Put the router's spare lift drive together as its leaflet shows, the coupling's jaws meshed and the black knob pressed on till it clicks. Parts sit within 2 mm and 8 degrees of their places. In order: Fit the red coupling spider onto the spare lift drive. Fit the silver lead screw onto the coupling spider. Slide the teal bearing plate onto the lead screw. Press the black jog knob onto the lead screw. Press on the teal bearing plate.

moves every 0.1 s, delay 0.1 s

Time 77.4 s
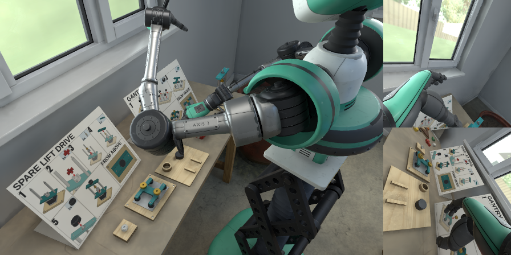C541 R499683461469593521415483450058t515510624i524584626m506584625r490540566l479539560e608612499 L487574481550554568574514434096t515512623i521394624m504394625r487393622l472396602e482598359

R481515461512492493500
R483516466509492495500
R487516473506493498500
R493516485503496499500
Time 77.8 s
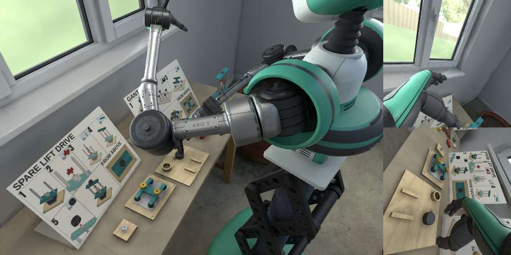C541 R492690446474591532421499439058t515510624i524584626m506584625r490540566l479539560e590613488 L487574480550554568574515434096t515512623i521394624m504394625r487393622l472396602e482598359

R498515495
R500510500
hold
hold
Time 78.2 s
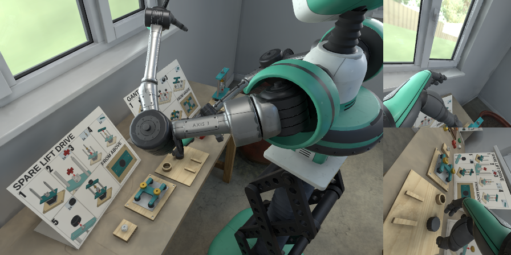C541 R491695443474591533422501437058t515510624i524584626m506584625r490540566l479539560e586615484 L487574481550554568574515434096t515512623i521394624m504394625r487393622l472396602e482598359

hold
hold
R500506500500500501500
R500513499500499501500
R500517499e498506493
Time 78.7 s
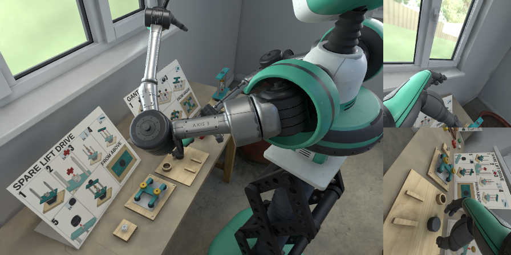C541 R491698443473591533423500437058t515510624i524584626m506584625r490540566l479539560e586617482 L487574481550554568574515434096t515512623i521394624m504394625r487393622l472396602e482598359

R500516499e497506493
R500514500e499506494
R500511500e500506495
Re500503497
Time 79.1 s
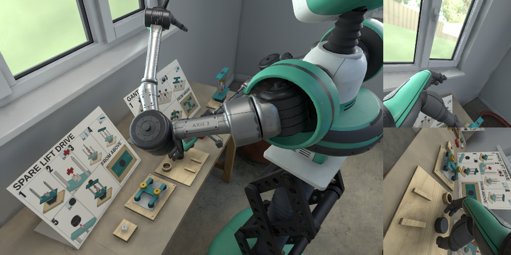C541 R491703443473591532423500436058t515510624i524584626m506584625r490540566l479539560e586619480 L487574480550554568574514434096t515512623i521394624m504394625r487393622l472396602e482598359

R500501500
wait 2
Rt500503500i500498500m500497500
Rt500508500i500493500m500492500
Rt500512500i500489500m500488500
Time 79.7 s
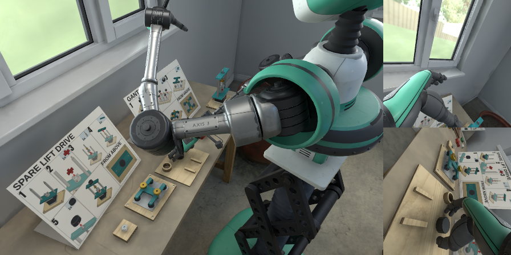C541 R491704443473591533423500436057t515511624i524583626m506583625r490540566l479539560e586620480 L487574481550554568574515434096t515512623i521394624m504394625r487393622l472396602e482598359

Rt500511500i500488500m500488500
Rt500503500i500498500m500499500
Rt501504499i499497499m500498499r500500499l500500499
Rt501512497i499494498m500494497r500500497l500500497
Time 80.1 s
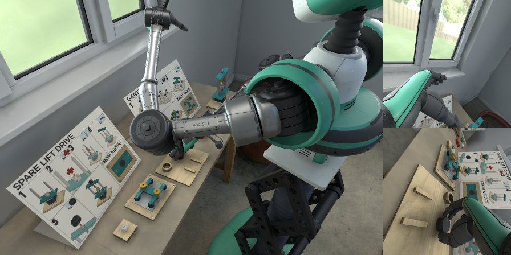C541 R491704443473591533423500436036t515521625i524572626m506572626r490540566l479539560e586620480 L487574481550554568574515434096t515512623i521394624m504394625r487393622l472396602e482598359

Rt501518496i499490498m500490497l501500497
Rt501517496r500500497
Rt501518496i499489498m500490498r500500497l501501497
hold
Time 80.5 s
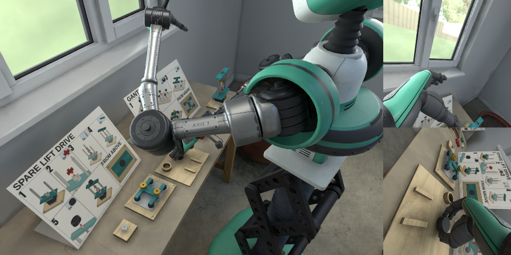C541 R491704443473591533423500436033t515523624i524571625m506571625r490540563l479539557e586620480 L487574481550554568574515434096t515512623i521394624m504394625r487393622l472396602e482598359

Rt501519495r500500497l500500498
Rm499491497r500501497l500500498
R500498499
R501489500
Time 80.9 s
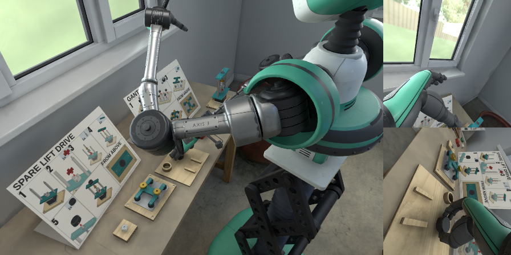C541 R491704443473591533423500436033t515523624i524570625m506570625r490540559l479540554e586620480 L487574481550554568574515434096t515512623i521394624m504394625r487393622l472396602e482598359

R502478503t502519495r500501498l500501498
R509472516498501501500
R516472530495502503500
R522474542491503505500r499501499l500501499
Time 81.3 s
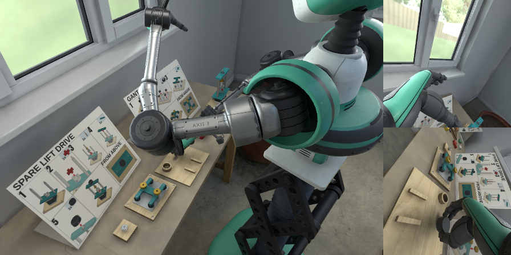C541 R492697445472591532423499437033t515523624i524570625m506570625r490541557l479541551e588616485 L486574480550554568574515434096t515512623i521394624m504394625r487393622l472396602e482598359

R524476546489502507500e542482536
R525477548489502508500e542479532
R525477547489502507500e540476527
R524477546492503505500e536473522
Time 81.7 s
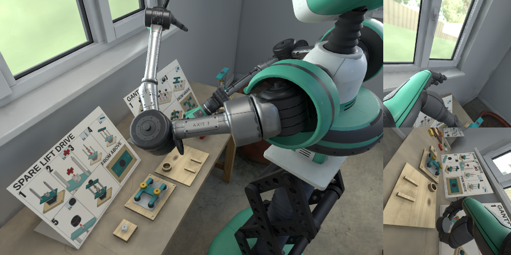C541 R501686463465591521421483441033t515523624i524570625m506570625r490542556l478542551e605609499 L487574481550554568574514434096t515512623i521394624m504394625r487393622l472396602e482598359

R523477546496504504500
R524477545499504502500
R524477546501505499500
R523477546502505498500
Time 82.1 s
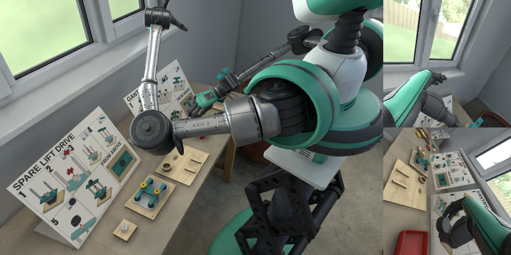C541 R511677482459590516420474446033t515523624i524570625m506570625r490542556l478542551e619598507 L487574480550554568574515434096t515512623i521394624m504394625r487393622l472396602e482598359

R523477545502505498500
R523476545502506498500
R524476546503506498500
R524477546503506498500
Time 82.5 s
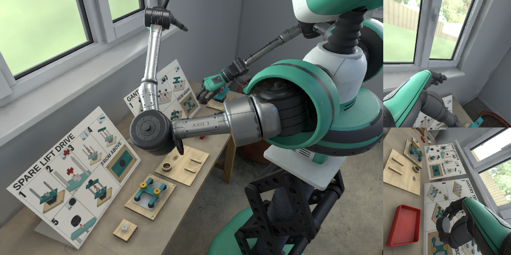C541 R520667501462590521416476452033t515523624i524570625m506570625r490542556l478542551e627581510 L487574481550554568574514434096t515512623i521394624m504394625r487393622l472396602e482598359

R523477544503506497500
R517482535503505497500e503469495
R511487524502503498500e505485497
R508491518502502498500e507495499
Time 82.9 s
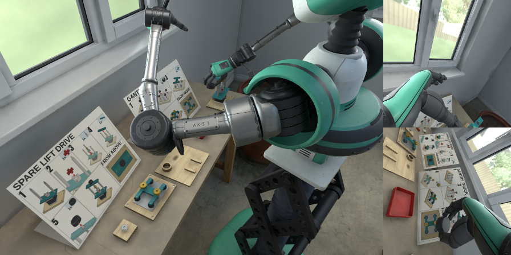C541 R529657519467590528412480458033t515523624i524570625m506570625r490542556l478542551e631565509 L487574481550554568574515434096t515512623i521394624m504394625r487393622l472396602e482598359

R508491516502502497500e506496499
R507491516502503498500e507497499
R508491517502503497500e508498499
R510490520502503497500e507497499
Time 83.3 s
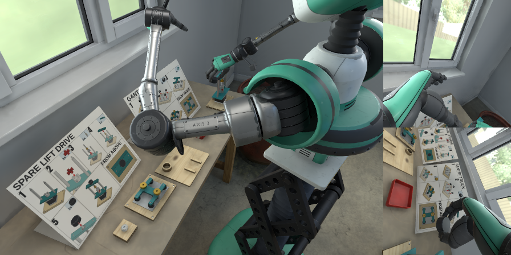C541 R532654525470590531410484459033t515523624i524570625m506570625r490542556l478542551e634564509 L487574481550554568574515434096t515512623i521394624m504394625r487393622l472396602e482598359

R512489524502504496500e508494498
R512490524503504495500e507495498
R513489528503505494500e507496498
R517488535503506494500e508499499
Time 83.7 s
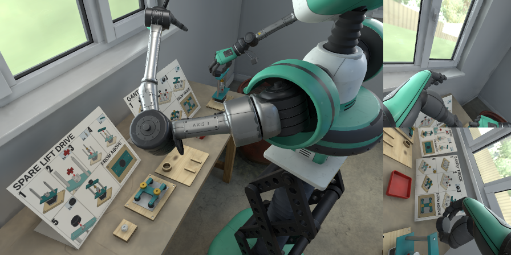C541 R537650534476591535408490463033t515523624i524570625m506570625r490542556l478542551e637562508 L487574481550554568574515434096t515512623i521394624m504394625r487393622l472396602e482598359

R518490538503505495500e510505500
R517495534502504496500e510513502
R513502525501503497500e509516502
R506509513e504514502
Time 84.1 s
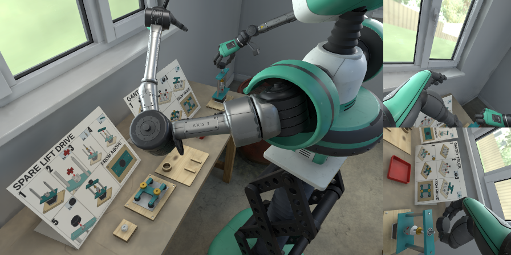C541 R544647548486591540405498470033t515523624i524570625m506570625r490542556l478542551e641565508 L487574480550554568574514434096t515512623i521394624m504394625r487393622l472396602e482598359

R502511504500501500500e501512502
R500506501
hold
hold
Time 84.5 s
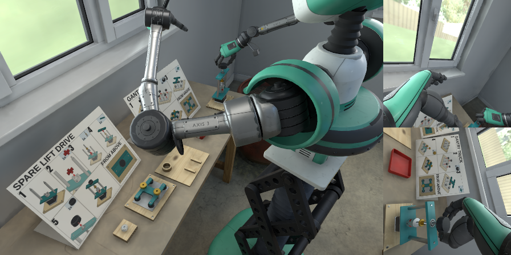C541 R546650552487591540404499472033t515523624i524570625m506570625r490542556l478542551e642570509 L487574481550554568574514434096t515512623i521394624m504394625r487393622l472396602e482598359

hold
R500500499
R500501498500500499500
R500502498499500499500e500505501
R500502498499500499500e500505501
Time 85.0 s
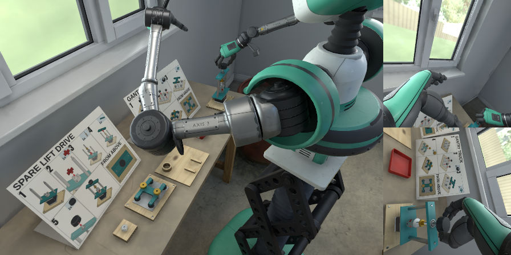C541 R546651552488591540404500472033t515523624i524570625m506570625r490542556l478542551e642569509 L487574481550554568574515434096t515512623i521394624m504394625r487393622l472396602e482598359

R501503498499500499500e500505501
R500503498e500506501
R500504499e501508501
R500503500
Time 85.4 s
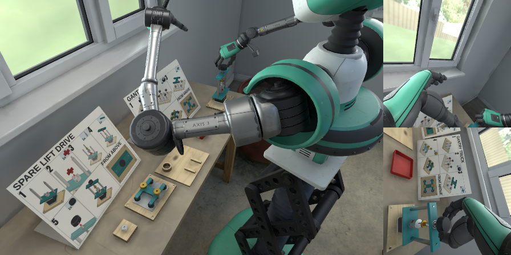C541 R546652551489591539404500472033t515523624i524570625m506570625r490542556l478542551e642571509 L487574481550554568574515434096t515512623i521394624m504394625r487393622l472396602e482598359

R500503500
R500504500
R500504500e501508501
R500505500e501509501
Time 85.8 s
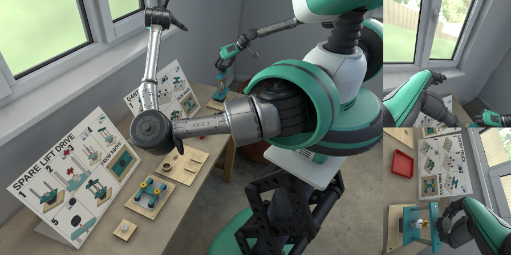C541 R546653551489591539404500472033t515523624i524570625m506570625r490542556l478542551e642573509 L487574481550554568574515434096t515512623i521394624m504394625r487393622l472396602e482598359

R501506499e500507501
R500504499
R500504499
R500504499
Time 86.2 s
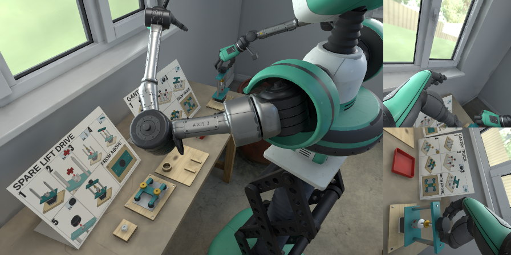C541 R547656552489591539404501472033t514523624i524570625m506570625r490542556l478542551e643576509 L487574481550554568574514434096t515512623i521394624m504394625r487393622l472396602e482598359

R500505499
R500507499
R500507499
hold
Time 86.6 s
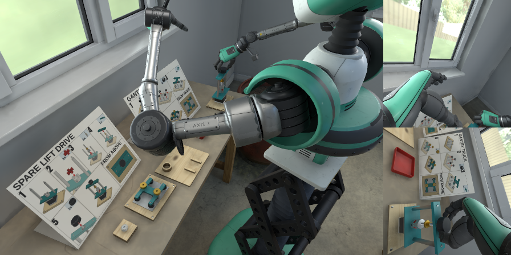C541 R546656551489591539404500472033t513522624i524570625m506570625r490542556l478542551e642576509 L487574480550554568574515434096t515512623i521394624m504394625r487393622l472396602e482598359

hold
hold
R500500501500500500500
hold
R499501500
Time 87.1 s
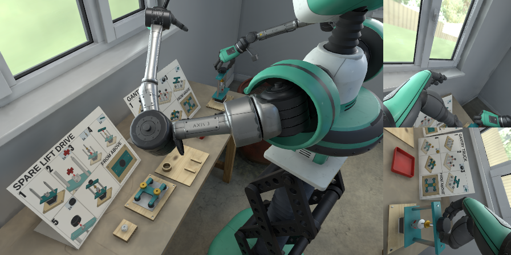C541 R546656552488591539404500472033t513522624i524569625m506570625r490542556l478542551e642576509 L487574480550554568574515434096t515512623i521394624m504394625r487393622l472396602e482598359

hold
hold
hold
R500500500
hold
hold
hold
R500500500
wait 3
R501503499t503514497i499494498m500494498r500501500
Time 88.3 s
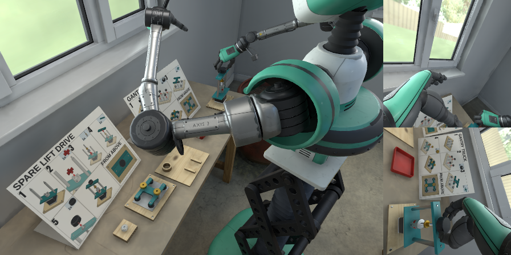C541 R546656552489591539404500472033t514522624i524569625m506570625r490542556l478542551e642576509 L487574480550554568574515434096t515512623i521394624m504394625r487393622l472396602e482598359

R501506498499499499500t501504500i500498500m500498500r500501500
R501506498t500499500i500501500m500501500r500499500
R501506499t500499500i500502500m500502500r500499500
Rt501499500i500502500m500502500
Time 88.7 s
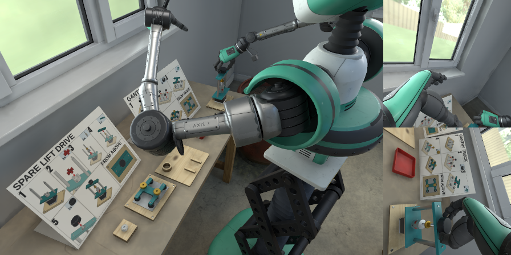C541 R546657551489592539404500471036t513520624i524570625m506571625r490542556l478542551e642577510 L487574480550554568574515434096t515512623i521394624m504394625r487393622l472396602e482598359

R500499500t501498500i500503500m500502500
R501489500t501494500i500508500m500506500r500500502l500499501
R501477499t501490500i500514500m500512500r500499504l501498505
R504464495500500501500t501489500i500513500m500512500r500497504l500499504
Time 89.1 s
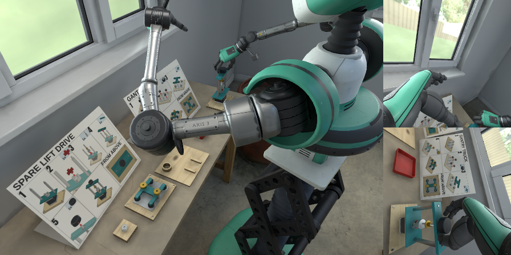C541 R547655551489592538404501471046t514515624i524577625m506576625r490542557l478541551e643576509 L487574481550554568574514434096t515512623i521394624m504394625r487393622l472396602e482598359

R509458488499500502500t501493500r500499506l501498504
R518462478497499505500i500502500m501504500l500499504e539499489
R524471470496498506500r500501503l501500504e546508485
R525480470497498506500r500500502
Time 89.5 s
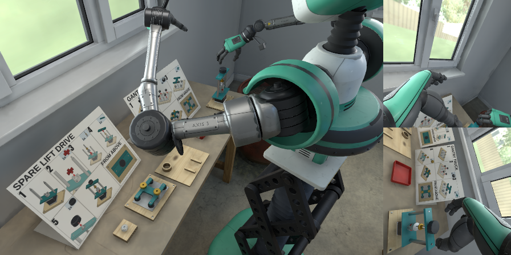C541 R551640545484592536405495470065t515507624i524587625m506587625r490540564l478539557e653573507 L486574481550554568574514434096t515512623i521394624m504394625r487393622l472396602e482598359

R521484474497499506500r500500502
R515489479497499504500l500500501
R510492485498499503500
R505496492
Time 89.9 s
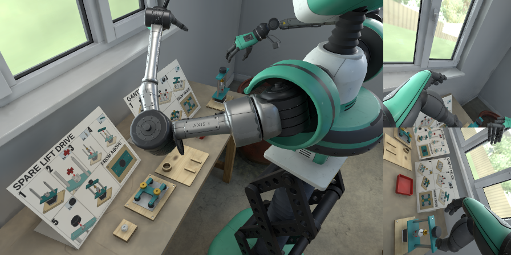C541 R559633534476591533406487469066t515506624i524587625m507587625r490540566l479539560e670578500 L487574480550554568574515434096t515512623i521394624m504394625r487393622l472396602e482598359

hold
hold
R500500500
hold
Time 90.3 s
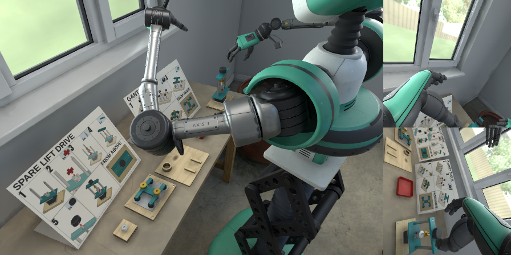C541 R560633533476591533406486469066t515506624i524587625m507587625r490540566l479539560e670578499 L487574481550554568574514434096t515512623i521394624m504394625r487393622l472396602e482598359

hold
hold
hold
hold
